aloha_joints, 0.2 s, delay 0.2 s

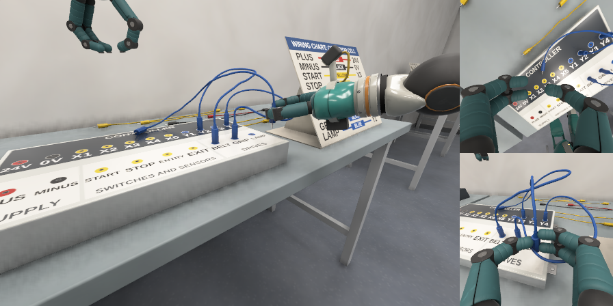R joints 59 65 -49 110 47 -11 110, 589 -84 908, 62 74 -25, 77 -63 3, 7, tips 0 -13 130, 12 10 131, -12 11 131. L joints 124 60 -90 69 107 -87 117, 627 230 1016, 10 -2 -100, -13 -99 1, 23, tips 0 21 129, 12 -20 131, -12 -19 130. Torso joints 417. Base. Head 0 23. Camera 193 0 984, 92 0 -39, 0 -100 0
[2.160, 1.051, -1.574, 1.210, 1.863, -1.517, 2.046, 0.18, 0.000, 0.021, 0.129, 0.012, -0.020, 0.131, -0.012, -0.019, 0.130, 1.033, 1.131, -0.851, 1.924, 0.824, -0.198, 1.920, 0.05, 0.000, -0.013, 0.130, 0.012, 0.010, 0.131, -0.012, 0.011, 0.131, 0.417, 0.000, 0.000, 0.000, 0.001, 0.401]

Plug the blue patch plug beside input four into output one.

[2.160, 1.051, -1.574, 1.209, 1.863, -1.517, 2.045, 0.19, 0.000, 0.021, 0.129, 0.012, -0.020, 0.130, -0.012, -0.019, 0.131, 1.061, 1.157, -0.905, 1.952, 0.856, -0.164, 1.900, 0.00, 0.000, 0.001, 0.121, 0.012, -0.001, 0.124, -0.012, -0.002, 0.123, 0.417, 0.018, 0.015, -0.040, 0.001, 0.401]
